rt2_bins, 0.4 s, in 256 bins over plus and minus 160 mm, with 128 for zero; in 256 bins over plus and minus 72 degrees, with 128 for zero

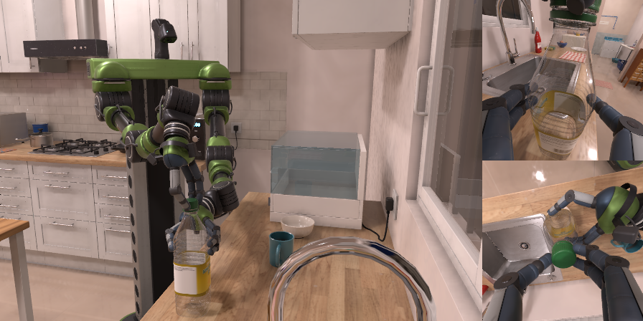R 843 -231 274, 17 16 -97, -65 76 1, 27, tips 0 -22 144, 12 23 147, -12 21 146. L 842 -231 162, 84 -49 -25, -50 -86 0, 73, tips 0 45 145, 12 -45 146, -12 -46 146. Camera 1657 -572 558, -84 49 -21, 51 86 0

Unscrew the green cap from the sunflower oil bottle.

0 129 127 128 128 128 171 226 128 108 135 128 147 134 128 144 134 128 128 128 128 128 128 137 128 128 128 128 128 128 128 128 128
